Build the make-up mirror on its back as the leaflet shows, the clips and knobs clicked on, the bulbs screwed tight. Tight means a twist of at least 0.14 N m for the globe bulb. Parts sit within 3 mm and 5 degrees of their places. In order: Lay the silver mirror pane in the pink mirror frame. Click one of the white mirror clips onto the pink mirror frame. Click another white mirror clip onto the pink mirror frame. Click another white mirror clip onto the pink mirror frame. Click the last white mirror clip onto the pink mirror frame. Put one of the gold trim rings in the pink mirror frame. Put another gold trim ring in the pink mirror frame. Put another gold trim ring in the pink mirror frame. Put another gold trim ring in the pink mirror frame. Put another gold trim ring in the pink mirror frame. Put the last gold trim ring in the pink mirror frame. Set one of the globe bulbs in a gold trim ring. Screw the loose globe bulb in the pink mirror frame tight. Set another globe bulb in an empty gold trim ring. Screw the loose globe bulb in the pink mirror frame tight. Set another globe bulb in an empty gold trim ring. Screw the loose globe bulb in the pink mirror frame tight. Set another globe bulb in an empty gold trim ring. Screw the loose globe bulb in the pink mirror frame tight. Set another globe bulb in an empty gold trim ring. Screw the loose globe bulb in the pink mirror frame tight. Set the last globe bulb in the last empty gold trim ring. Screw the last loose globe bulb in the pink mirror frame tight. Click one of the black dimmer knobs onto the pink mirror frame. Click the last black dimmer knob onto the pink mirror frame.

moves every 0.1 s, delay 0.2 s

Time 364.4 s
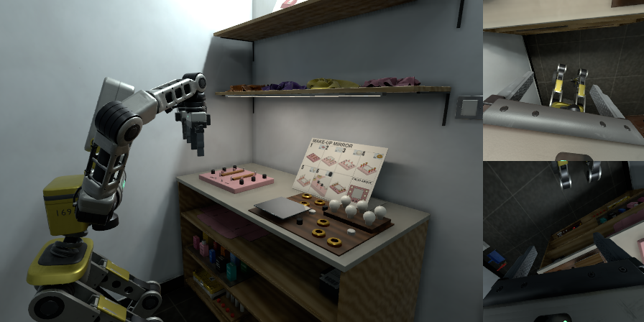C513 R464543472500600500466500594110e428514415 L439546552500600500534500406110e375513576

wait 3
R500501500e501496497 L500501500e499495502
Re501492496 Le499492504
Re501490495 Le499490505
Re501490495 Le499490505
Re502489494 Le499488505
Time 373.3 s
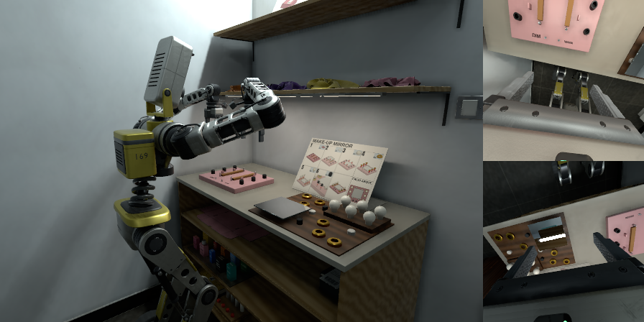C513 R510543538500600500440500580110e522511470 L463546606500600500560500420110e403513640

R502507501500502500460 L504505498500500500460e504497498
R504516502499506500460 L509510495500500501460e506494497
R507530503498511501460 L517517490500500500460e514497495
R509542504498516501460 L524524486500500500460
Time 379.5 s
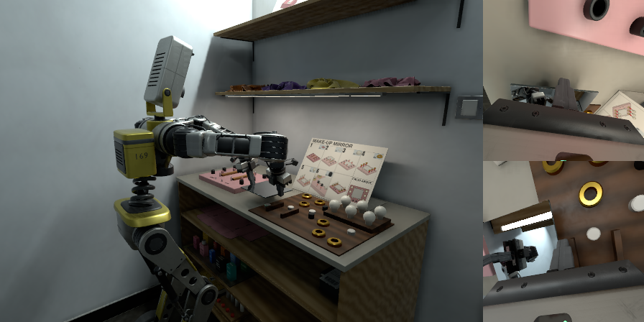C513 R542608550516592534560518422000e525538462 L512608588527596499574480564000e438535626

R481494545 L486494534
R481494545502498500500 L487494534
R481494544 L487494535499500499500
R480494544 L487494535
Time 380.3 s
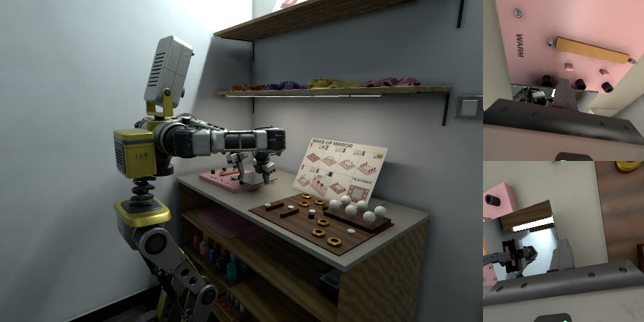C513 R529604584516592535561518423000e528537495 L498604622527596499574480565000e415533641

R480495545 L487496535
R480496545 L486497535
R480497544501498501500 L487497535
R480497544 L487497535499500498500
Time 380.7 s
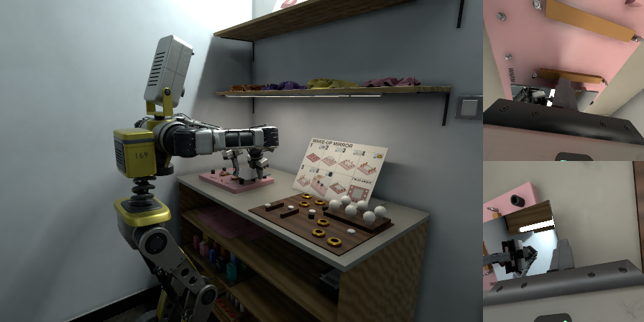C513 R522603601517592535561518423000e523538512 L491603639527596499574480565000e406534644

R480498544502499501500 L487498535
R479499544 L487500535499500499500
R481501541 L488502532
R482504536502499501500 L490504528
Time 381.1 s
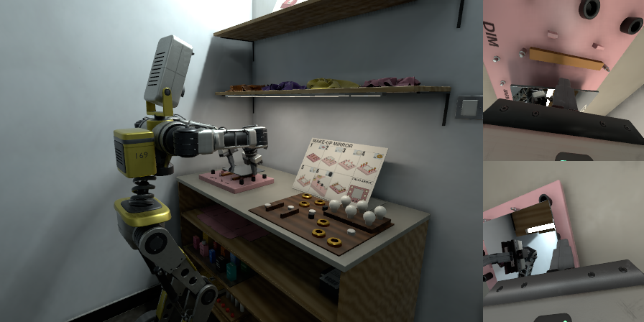C513 R515602618516593534562518423000e513540528 L484602656527596499573480565000e398536646

R485507527 L494507519
R489508519 L498509511e502502500
R493506512 L501507503
R494504507 L503503498
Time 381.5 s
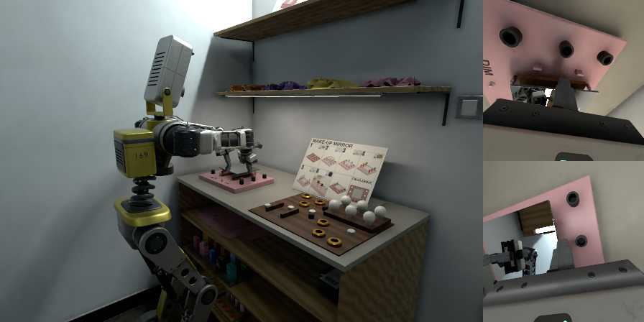C513 R510605631516593534562518424000e500543541 L478605669527596499573480566000e396538646

R495502504 L503502496
hold
L504500495
hold
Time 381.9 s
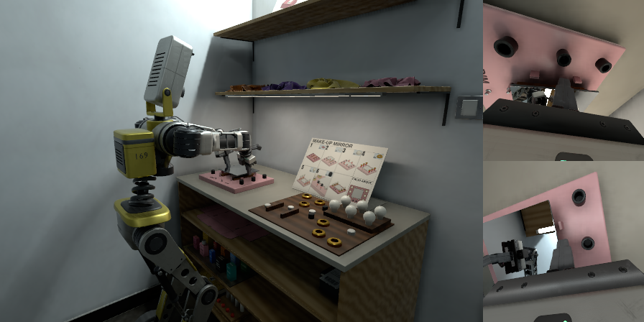C513 R509607634516592535562518424000e497545543 L477607671527596499573480566000e397538646

hold
R494500502 L501500493
R492501501 L500502492499500499500
R493502501 L501503493
R494503503 L502504494
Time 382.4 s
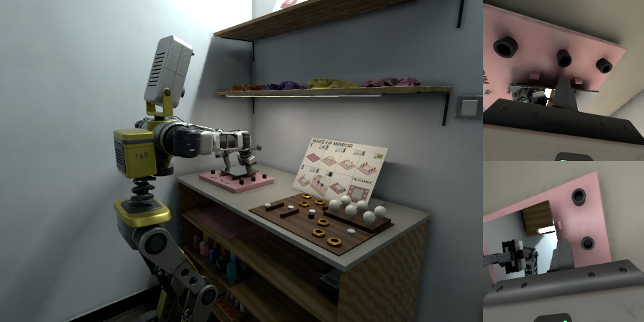C513 R509608633516592535562518424000e498545543 L477608670527596499573480566000e396538646

R495505503501498501500 L503505495
R495506503 L503506496
R495507503 L504506496
R495506504 L504505496
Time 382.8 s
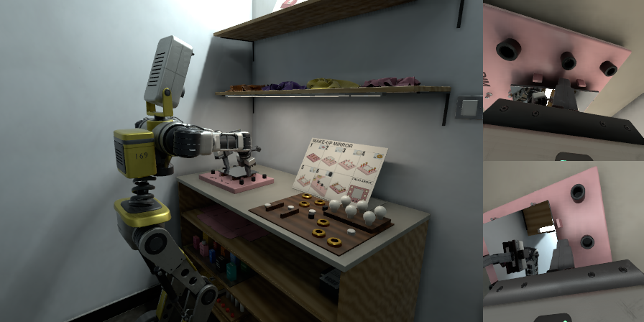C513 R508610633516592535563518424000e498546542 L476610670527596499572480566000e395539646

R495504504 L504504495
R496504504 L504503495
L504502495
hold
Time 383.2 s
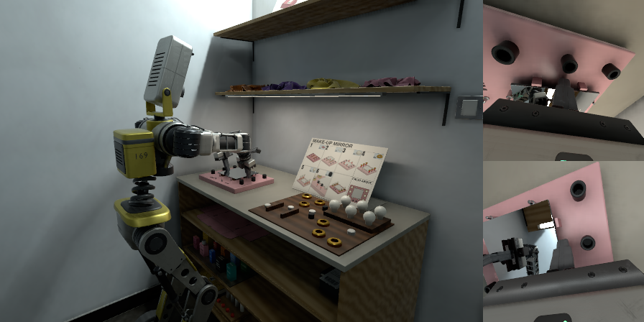C513 R508612633516592535563518424000e497548543 L476612670527596500572480566000e396540646

R495503503 L504501495
R495503503501500501500
hold
hold
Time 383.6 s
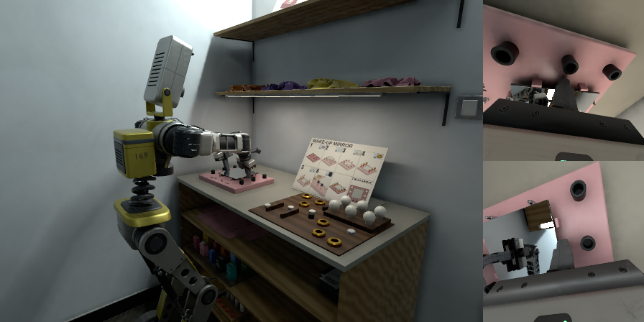C513 R508612633515592535563518425000e497548543 L476612670527596499572480566000e396540646

L503499495
R494501502 L503499494
hold
L503499495
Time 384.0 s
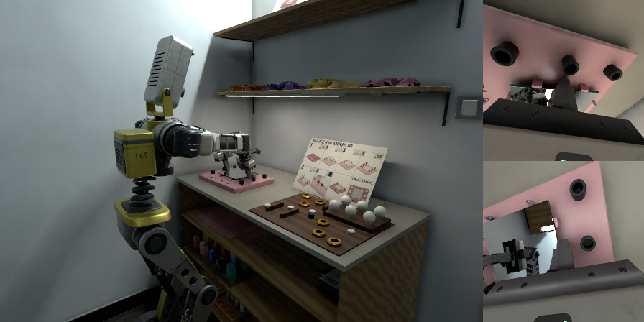C513 R508612633516592535563518424000e497548543 L476613670527596499572480566000e396540646

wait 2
R496500501 L502499497
R498500498 L500499499
R500500497 L498498502
R501499496 L496498504
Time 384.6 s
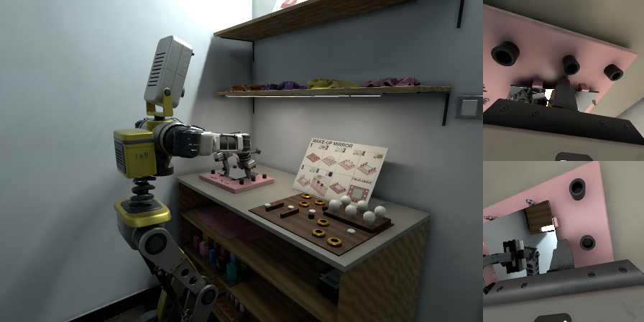C513 R508612632516592535563518424000e498548542 L476613670527596499572480566000e396540646

R504498496 L496499504
R503498497 L498498503
R502493498 L499493502
R501487499 L499487501
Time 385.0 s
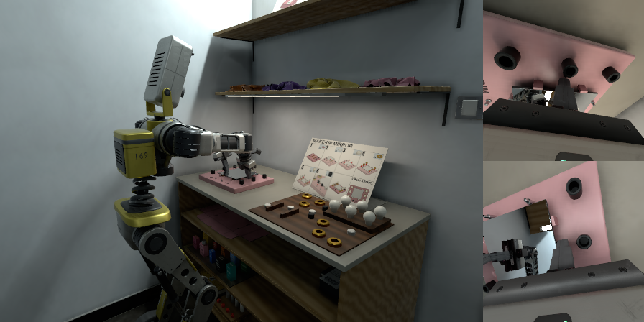C513 R508612631515592536563519425000e500548540 L474612671528596498573480566000e395540646

R500484500 L500484499
R499485500 L500484499
R500489500 L500488500
R500493500 L500493500
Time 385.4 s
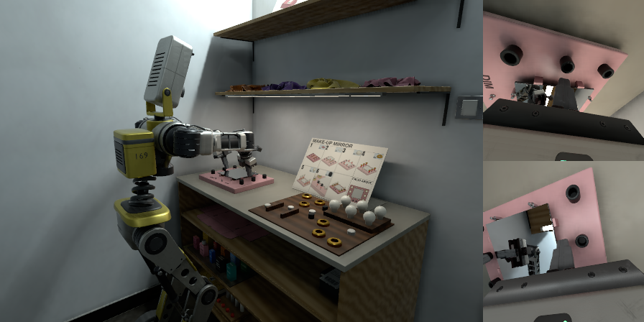C513 R509608630515592536563519425000e502545540 L474608671528596498573480566000e393539646

L500498500
R500499500
hold
hold
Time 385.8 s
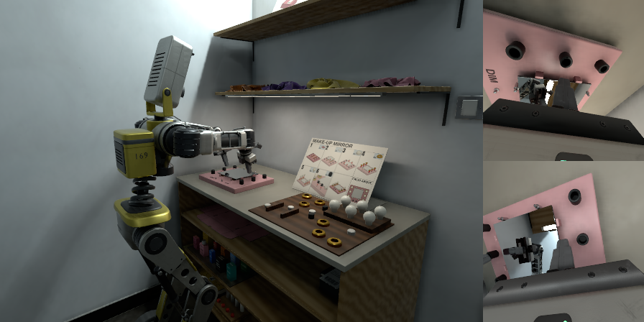C513 R509604631515592536563519425000e502543539 L474604671528596498573480566000e393537646

R501495500 L500493500
R500491500 L499485498500501501500
R500489500 L492477491502503503500
R500490500 L484474482505506507500
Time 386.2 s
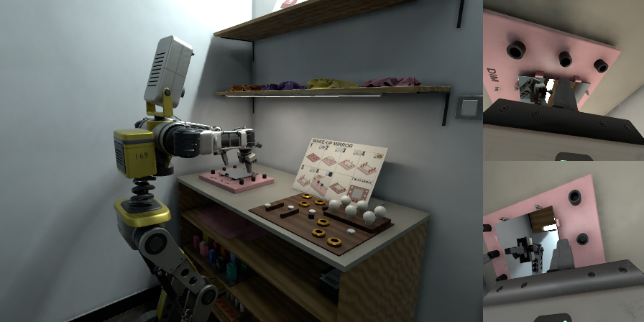C513 R509603631515592536563519425000e503543539 L474602671528596498573480566000e393537646

R500493500 L478476475507509511500
L475481469508511512540
L472486468509511513540e487484498
Re500498500 L471489468510511513540
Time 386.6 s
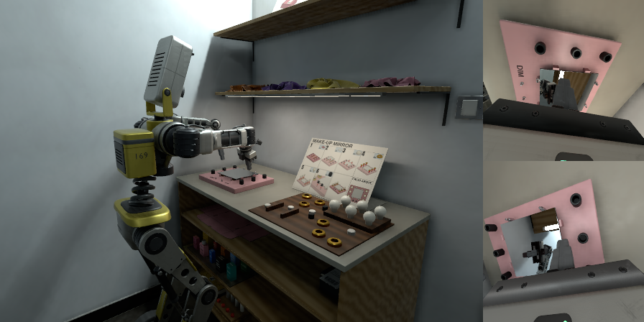C513 R509599631515592536563519425000e503541539 L467592662516599504581484556000e388531646

L472489468511510513540
L473489467511510512540
L474490469511509511534
L476491473510508509500
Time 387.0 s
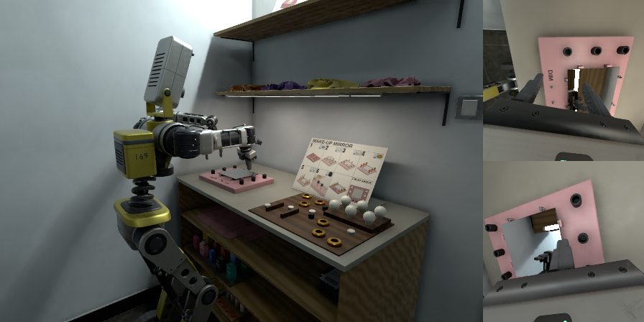C513 R509599631515592536563519425000e503540539 L455586648500598518591493541087e384525645

L483493480508506507500
L490496488505504505500
L495499495
L498500499
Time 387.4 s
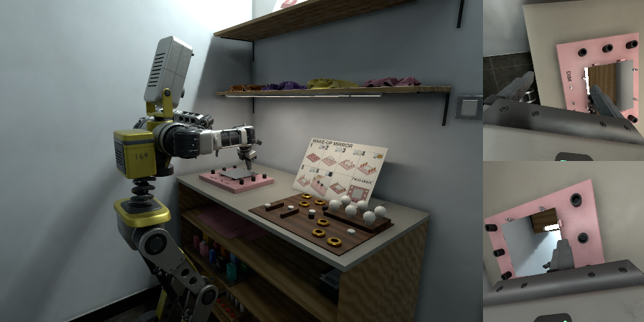C513 R509599631515592536563519425000e503540539 L446583638491594532595499530110e384522645

L500500500500500500500
hold
hold
B500500496
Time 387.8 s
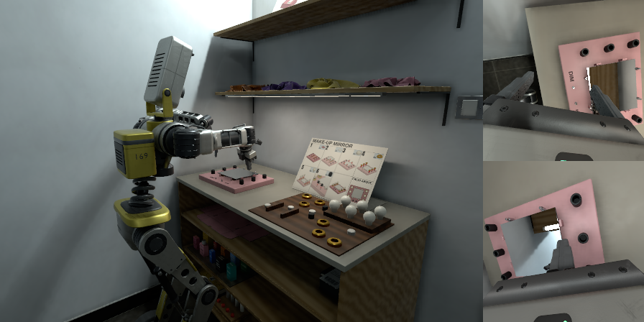C513 R509599631515592536563519425000e503540539 L446583637490594533596500529110e384522645

B500500490
L500500500 B500500483
B500500476
R501500499 B500500469
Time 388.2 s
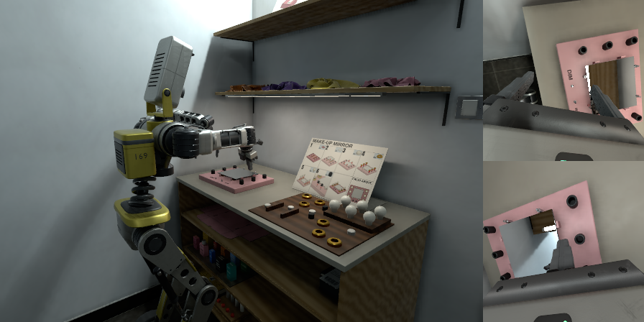C513 R511599629515592536561519423000e503540538 L448583636491594533596500527110e386522645

L501500499 B500500463
B500500457
B500500450
B500500445
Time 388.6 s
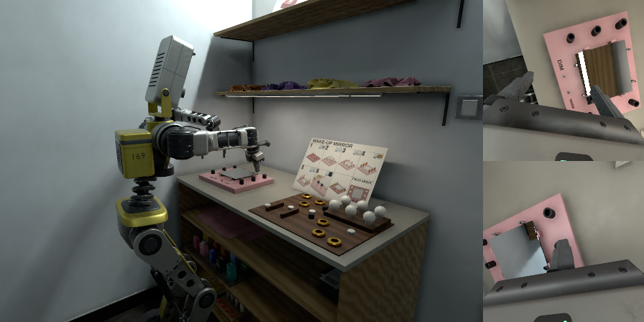C513 R521599618519592534553519418000e505540529 L459583632494594534598500517110e397522647

R500500499 B500500440
B500500435
B500500430
B500500427
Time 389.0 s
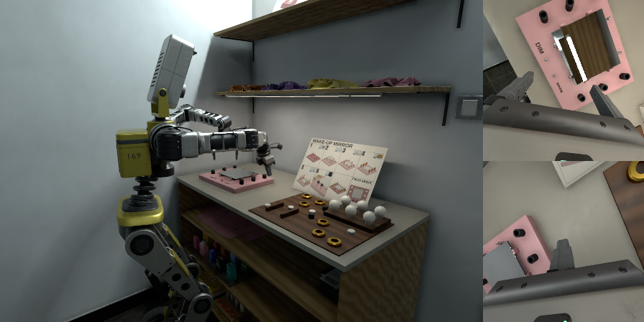C513 R537599597524592530539519410000e505540514 L478583622500594534600500500110e418522647

R500500500 L501500500 B500500424
B500500421
B500500419
R500500499 B500500417
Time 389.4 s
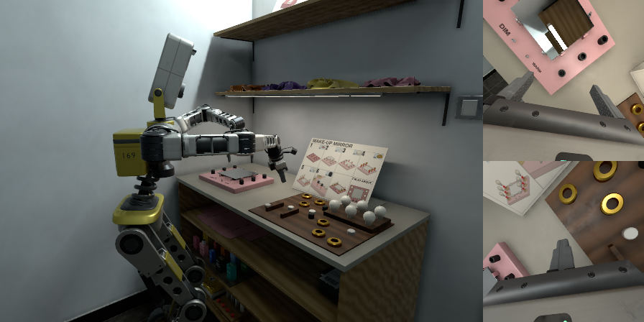C513 R551599567531592524517520403000e501540493 L499583604508594534598500478110e446522642

B500500416
B500500416
B500500416
B500500417
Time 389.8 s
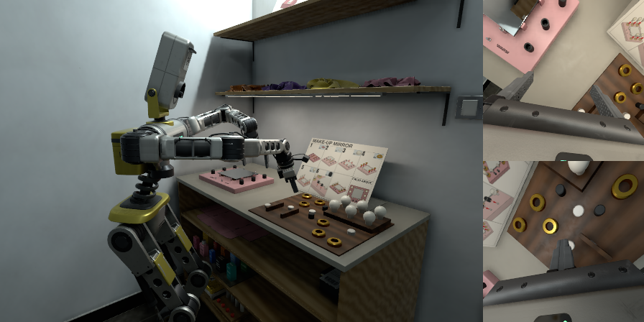C513 R558599530536592516492520402000e492540471 L518583579516594531589500454110e476522629

B500500419
B500500421
B500500423
B500500427
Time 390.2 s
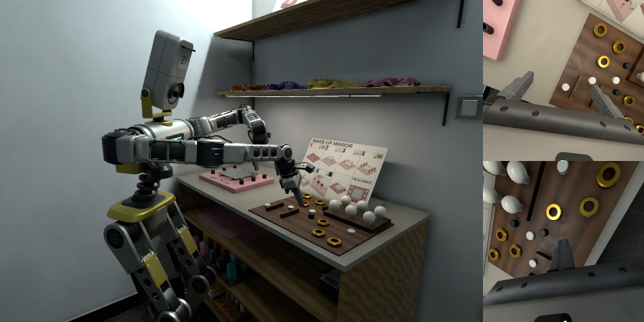C513 R556599493538592506468520407000e477540452 L529583550523594526575500433110e501522610

B500500431
R500500501 B500500435
B500500439
B500500444
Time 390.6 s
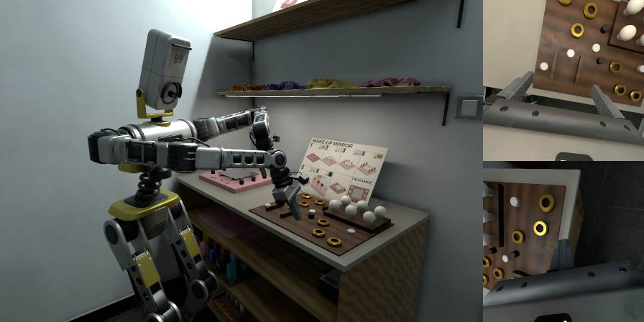C513 R546599462539592498449520416000e460540439 L533583524528594520558500419110e519522587

B500500450
L500500501 B500500456
R501500501 B500500462
B500500468
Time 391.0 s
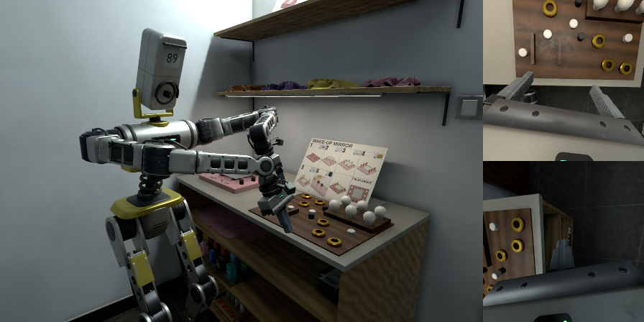C513 R535599440538592491436520426000e445540432 L532583504531594515544500410110e529522567

B500500475
B500500483
R501500501 L500500501 B500500490
B501500496
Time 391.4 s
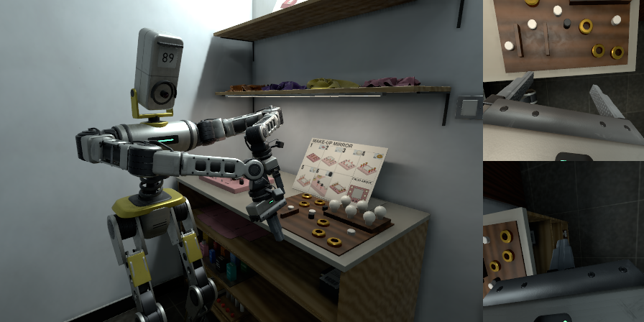C513 R528599430537592488430520432000e437540429 L530583493532594512536500407110e533522556

R500500500 B509500499
B520500500
B524500500
B517500500
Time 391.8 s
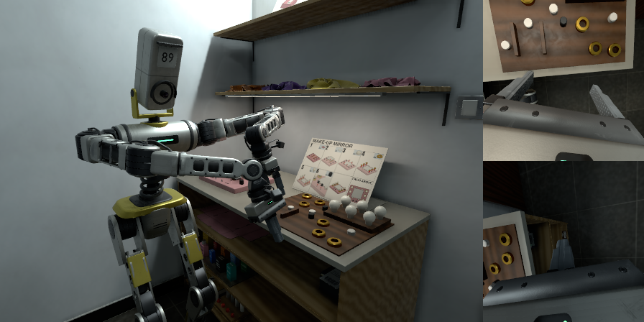C513 R528599427537592487429519433000e436540428 L531582491533594512535499406110e534522553

B506500502
B499500507
B498500514
B499500521
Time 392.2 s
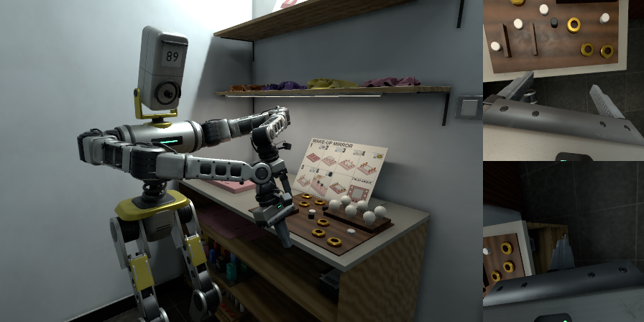C513 R533599422537592488429519432000e441540422 L535583486532594512535500406110e539522547

R501500501 L501500501 B500500528
B500500535
B500500542
B500500548
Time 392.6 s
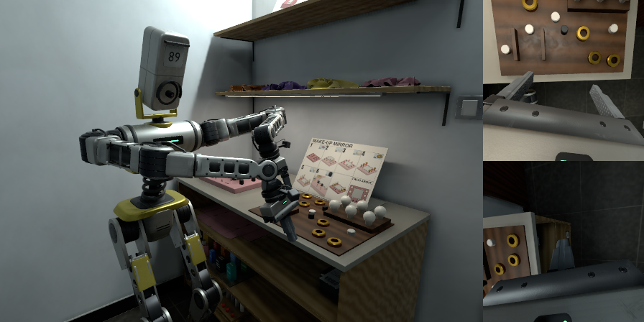C513 R539599432538592490434519428000e446540424 L537583495531594514542500409110e536522555

B500500553
B500500558
R500500501 B500500564
L500500501 B500500568
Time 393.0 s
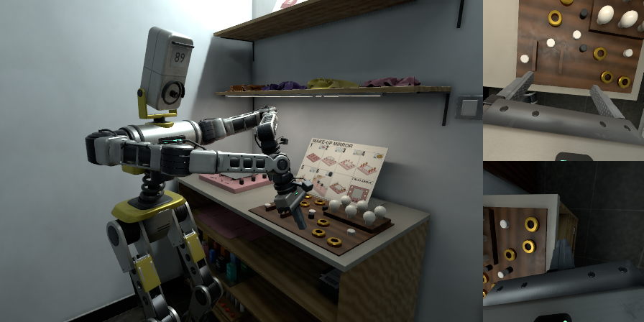C513 R550599451539592496445519418000e458540430 L538583513529594519555500416110e529522572

B500500572
B500500575
B500500578
B500500581
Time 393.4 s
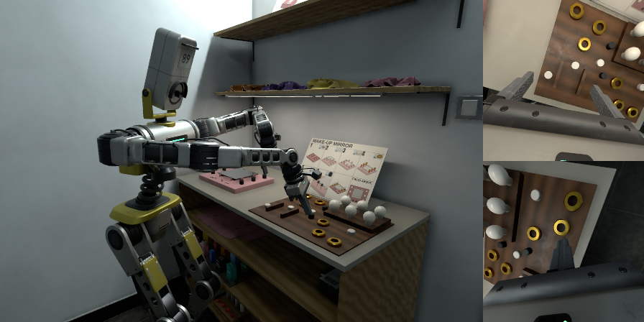C513 R560599481539592504464519409000e475540440 L535583539524594524571500430110e515522594

B500500583
R500500501 B500500584
B500500584
B500500583
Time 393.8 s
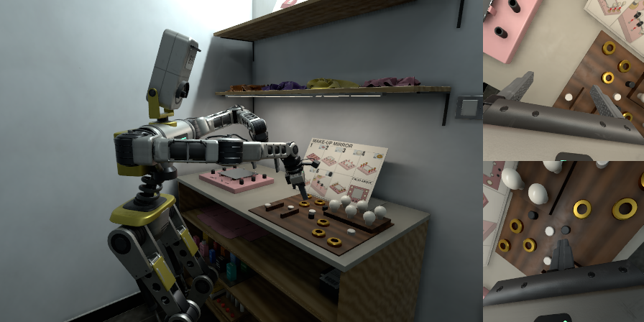C513 R563599517536592514487519403000e491540457 L525583568518594529586500449110e492522616

B500500583
B500499582
B500499580
B500500577
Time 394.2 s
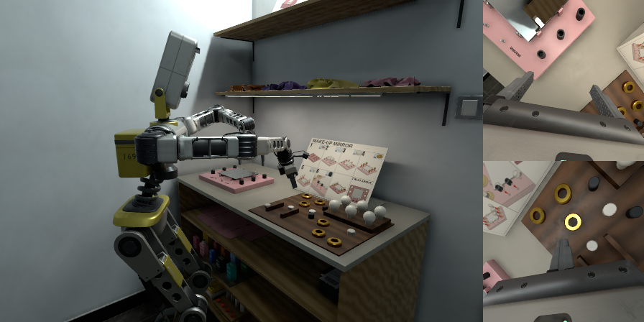C513 R558599555532592522512519403000e503540478 L508583594510594533596500473110e464522632

B500501574
B500500570
B500500566
R501500499 B500500561
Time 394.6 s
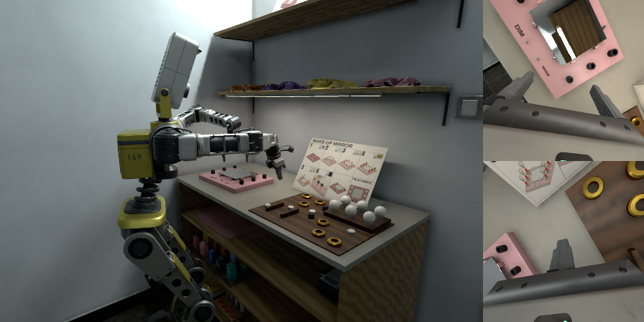C513 R545599586526592529534519408000e509540499 L487583613502594534600500496110e435522640

B500500556
B500500551
B500500545
R500500499 L501500499 B500500539
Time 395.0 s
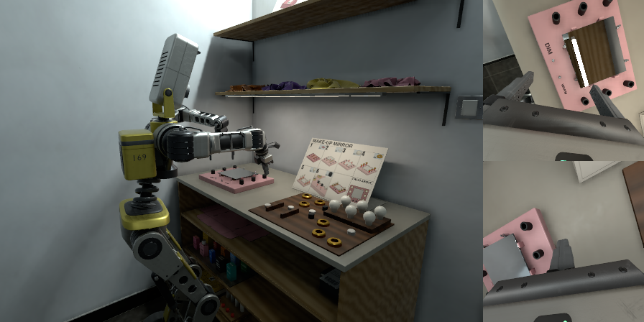C513 R530599608520592533550519416000e510540517 L468583624496594534599500514110e411522641

B500500533
B500500526
R501499500 B500500518
B500500511
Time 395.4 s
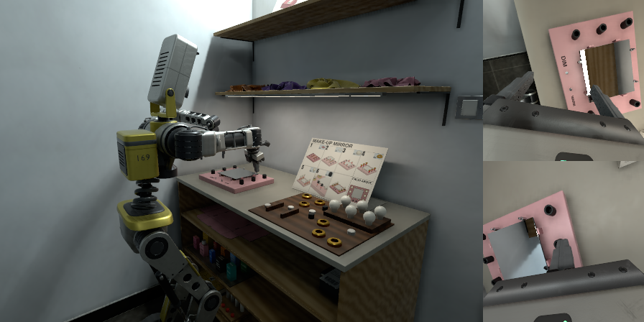C513 R518599620516592535560519422000e509540528 L455583629492594533597500525110e396522640

R502500499 L501500500
hold
hold
hold
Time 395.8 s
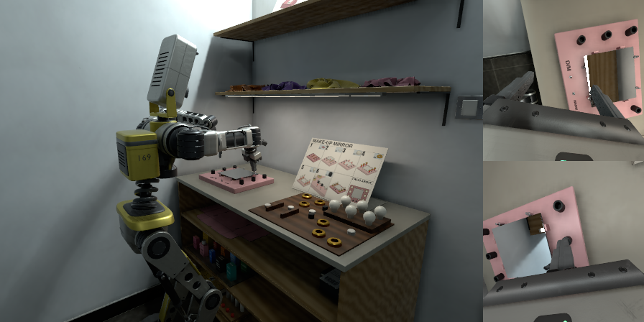C513 R516599623515592536562519424000e508540532 L452583630491594533596500528110e391522639

hold
R502497496
R506495490500501500500
R513495478499502500500
R520498466498502499500
